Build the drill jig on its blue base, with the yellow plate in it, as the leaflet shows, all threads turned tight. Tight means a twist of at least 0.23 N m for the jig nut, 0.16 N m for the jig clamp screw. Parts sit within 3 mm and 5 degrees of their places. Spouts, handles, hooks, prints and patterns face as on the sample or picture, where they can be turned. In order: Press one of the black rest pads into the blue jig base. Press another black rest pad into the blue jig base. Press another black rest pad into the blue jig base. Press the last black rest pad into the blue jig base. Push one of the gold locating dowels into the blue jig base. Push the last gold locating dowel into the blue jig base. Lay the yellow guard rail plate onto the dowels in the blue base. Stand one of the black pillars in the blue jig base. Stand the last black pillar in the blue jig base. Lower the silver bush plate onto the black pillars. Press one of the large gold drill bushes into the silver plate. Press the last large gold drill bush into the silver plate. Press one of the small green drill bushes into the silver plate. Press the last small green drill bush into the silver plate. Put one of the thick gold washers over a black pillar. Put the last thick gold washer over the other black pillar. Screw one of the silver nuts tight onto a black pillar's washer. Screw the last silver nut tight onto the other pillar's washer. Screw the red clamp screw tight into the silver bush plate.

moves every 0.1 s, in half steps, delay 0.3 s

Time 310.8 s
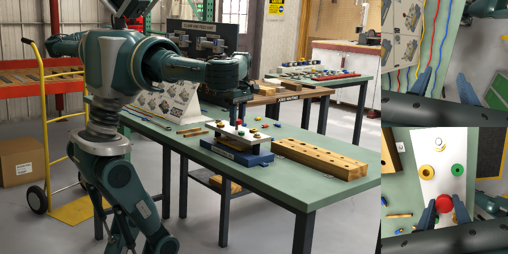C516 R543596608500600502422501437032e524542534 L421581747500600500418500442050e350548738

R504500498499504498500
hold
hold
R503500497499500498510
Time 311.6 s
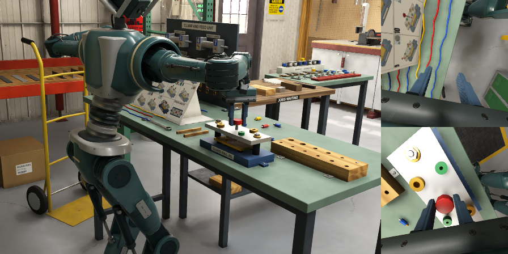C516 R544596608500600502404501472039e524541534 L421581747500600500418500442050e350548738

R500500500500456500500
R500500500499418498500
R501500502499396498500
R500500500499392498500
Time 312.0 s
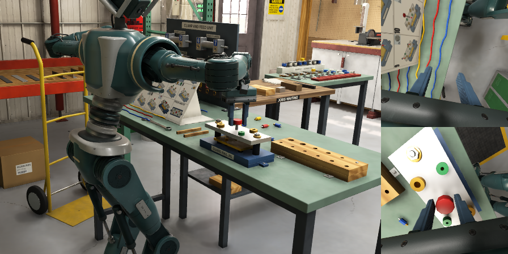C516 R544596607500600502405501467039e524541534 L421581747500600500418500442050e350548738

R500500500499394498500
R500500500499392498500
R500500500499392498500
R500500500499392498500
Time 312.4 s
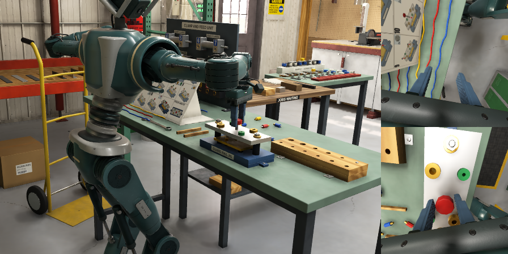C516 R544596608501600502451502413039e524541534 L421581747500600500418500442050e350548738

R500500500499392498500
R500500500499392498500
R500500500499392498500
R500500500499392498500
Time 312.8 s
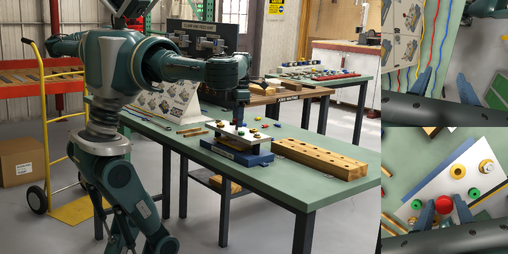C516 R544596608501600503526502403039e524541534 L421581747500600500418500442050e350548738

R500500500499392498500
R500500500499392498500
R500500500499392498500
R500500500499394498500
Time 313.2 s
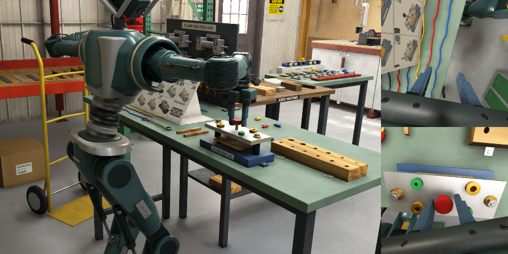C516 R544596608501600503586501449039e524541534 L421581747500600500418500442050e350548738

R500500500499392498500
R500500500499392498500
R500500500499392498500
R500500500499394498500
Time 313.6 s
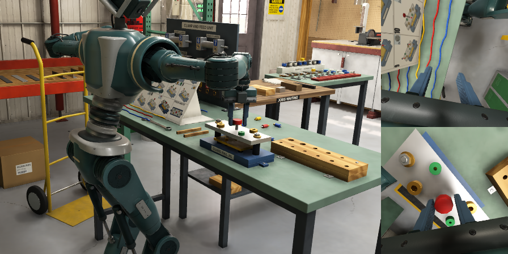C516 R544596608500600503597499523039e523540534 L421581747500600500418500442050e350548738

R500500500498394496500
R500500500498392496500
R500500500499390498500
R500500500497392499500
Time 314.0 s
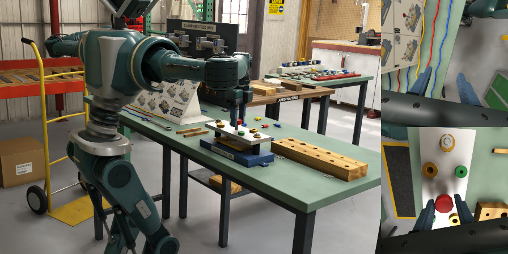C516 R544596608500600503554498584039e524540534 L421581747500600500418500442050e350548738

R500500500497394499500
R500500500499398498500
R500500500500434500500
R499500498500474500500
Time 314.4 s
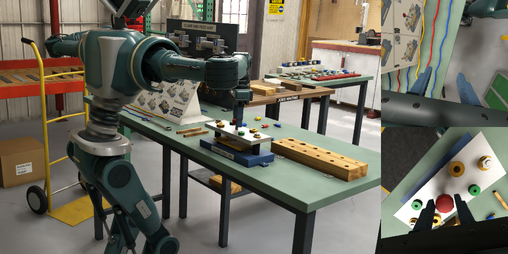C516 R544596608501600502479498598039e524540534 L421581747500600500418500442050e350548738

R500500500
R500500500500500500461
hold
hold
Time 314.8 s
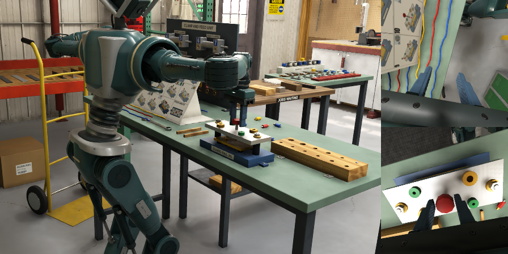C516 R544596608500600503444498583039e524540534 L421581747500600500418500442050e350548738

hold
R501500497500508500500
R501500497500544500500
R502500499500582500500
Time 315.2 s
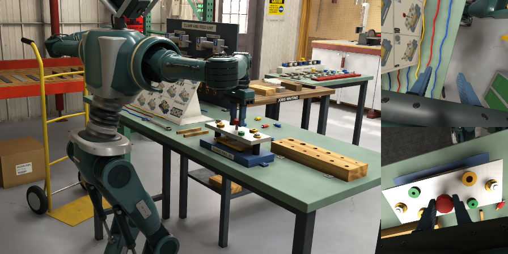C516 R544596608500600503443498582032e524540534 L421581747500600500418500442050e350548738

R502500499501604502500
R502500499501608502500
R502500499501608502500
R502500499503610501500
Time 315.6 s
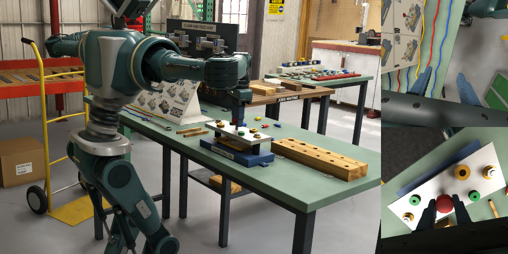C516 R544596608501600502479498598032e524540534 L421581747500600500418500442050e350548738

R502500499503608501500
R502500499503608501500
R502500499503608501500
R503500501503608501500
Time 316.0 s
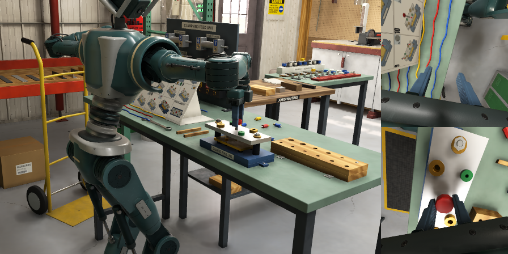C516 R544596608501600502553498585032e524541534 L421581747500600500418500442050e350548738

R503500501503606501500
R503500501503608501500
R503500501501608502500
R503500501501608502500
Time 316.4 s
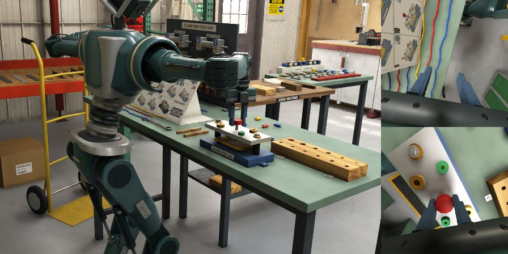C516 R543596608500600502597499524032e524540534 L421581747500600500418500442050e350548738

R503500501503610503500e502508499
R503500501503608503500
R503500501503608503500
R504500500503608503500
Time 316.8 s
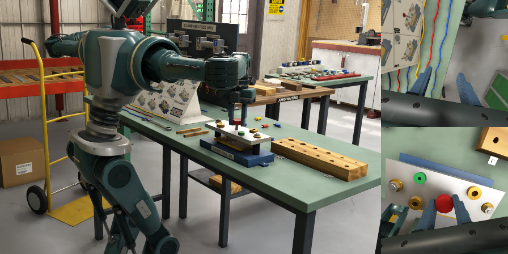C516 R543596608501600502586500449032e524540534 L421581747500600500418500442050e350548738

R504500500503610503500
R504500500503610503500
R504500500504608500500
R504500500504606500500
